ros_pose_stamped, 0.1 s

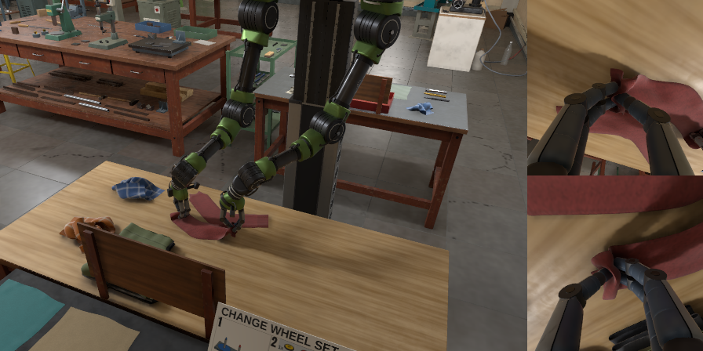R 481 -373 819, 2 3 -100, 53 85 4, 0, tips 0 -9 146, 12 5 147, -12 6 147. L 516 -126 864, -1 3 -100, 35 -94 -3, 0, tips 0 7 146, 12 -4 147, -12 -3 147. Base. Camera 1589 392 1832, -79 -30 -53, -37 93 3
right_pose: {position: {x: 0.4814, y: -0.3730, z: 0.8194}, orientation: {x: 0.275, y: 0.961, z: 0.018, w: 0.004}}
right_gripper: {position: 0.0000}
right_thumb: {thumb_x: 0.0000, thumb_y: -0.0087, thumb_z: 0.1458}
right_index: {index_x: 0.0115, index_y: 0.0052, index_z: 0.1472}
right_middle: {middle_x: -0.0115, middle_y: 0.0061, middle_z: 0.1469}
left_pose: {position: {x: 0.5163, y: -0.1260, z: 0.8636}, orientation: {x: -0.984, y: -0.178, z: 0.003, w: 0.015}}
left_gripper: {position: 0.0000}
left_thumb: {thumb_x: 0.0000, thumb_y: 0.0070, thumb_z: 0.1455}
left_index: {index_x: 0.0115, index_y: -0.0041, index_z: 0.1469}
left_middle: {middle_x: -0.0115, middle_y: -0.0031, middle_z: 0.1474}
base: {forward: 0.0000, left: 0.0000, turn_left: 0.000}

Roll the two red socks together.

right_pose: {position: {x: 0.4820, y: -0.3729, z: 0.8238}, orientation: {x: 0.275, y: 0.961, z: 0.018, w: 0.004}}
right_gripper: {position: 0.0001}
right_thumb: {thumb_x: 0.0000, thumb_y: 0.0216, thumb_z: 0.1268}
right_index: {index_x: 0.0115, index_y: -0.0190, index_z: 0.1332}
right_middle: {middle_x: -0.0115, middle_y: -0.0172, middle_z: 0.1338}
left_pose: {position: {x: 0.5137, y: -0.1257, z: 0.8663}, orientation: {x: -0.984, y: -0.178, z: 0.003, w: 0.016}}
left_thumb: {thumb_x: 0.0000, thumb_y: -0.0226, thumb_z: 0.1268}
left_index: {index_x: 0.0115, index_y: 0.0187, index_z: 0.1340}
left_middle: {middle_x: -0.0115, middle_y: 0.0224, middle_z: 0.1328}
base: {forward: 0.0000, left: -0.0001, turn_left: 0.000}
